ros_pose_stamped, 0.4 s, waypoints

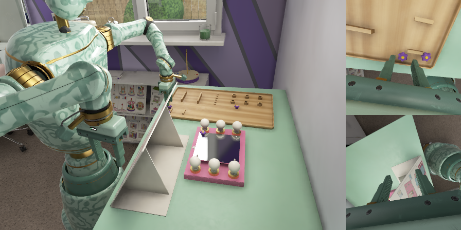R 395 -373 281, 0 1 -100, -98 18 0, 53. L 353 314 48, 1 -1 -100, -10 -99 1, 36. Base. Camera 685 -790 700, -23 81 -54, 97 23 -7
right_pose: {position: {x: 0.3951, y: -0.3732, z: 0.2807}, orientation: {x: -0.641, y: 0.768, z: 0.003, w: 0.003}}
right_gripper: {position: 0.0532}
left_pose: {position: {x: 0.3530, y: 0.3138, z: 0.0482}, orientation: {x: 0.999, y: -0.051, z: 0.003, w: 0.005}}
left_gripper: {position: 0.0361}
base: {forward: 0.0000, left: 0.0000, turn_left: 0.000}

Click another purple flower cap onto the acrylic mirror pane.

right_pose: {position: {x: 0.3950, y: -0.3733, z: 0.2807}, orientation: {x: -0.641, y: 0.768, z: 0.003, w: 0.003}}
left_pose: {position: {x: 0.3541, y: 0.3154, z: 0.0230}, orientation: {x: 0.999, y: -0.052, z: 0.004, w: 0.005}}
base: {forward: 0.0002, left: 0.0000, turn_left: 0.000}
